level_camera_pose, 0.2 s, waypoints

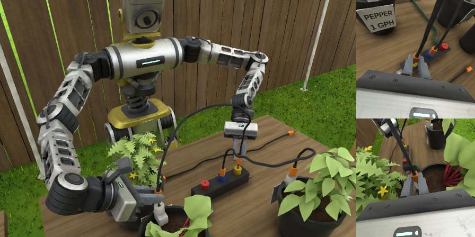R -58 465 433, 70 53 47, 55 0 -83, 14. L 205 562 691, -12 64 -76, -99 0 16, 14. Base. Camera 668, 0 51 86, 100 1 0
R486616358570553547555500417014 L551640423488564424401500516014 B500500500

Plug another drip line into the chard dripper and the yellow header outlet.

R486616358570554547555500417000 L551640423488564424401500516000
